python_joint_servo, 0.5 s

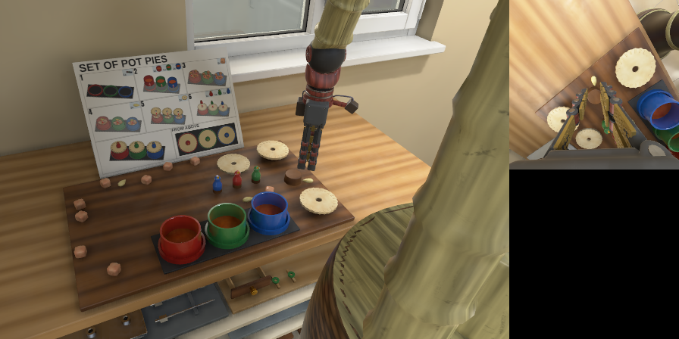R joints 10 36 33 86 1 25 -70, 599 -102 88, 0 0 -100, -86 51 0, 27. Torso joints 432. Base. Camera -113 337 651, 74 -31 -59, -34 -94 6
arm.servo_j([0.181, 0.635, 0.571, 1.492, 0.011, 0.436, -1.230])
arm.gripper.move(0.027)
torso.move(0.432)
base.move(0.000, 0.000, 0.000)

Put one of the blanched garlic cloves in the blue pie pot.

arm.servo_j([0.197, 0.663, 0.589, 1.483, -0.016, 0.395, -1.336])
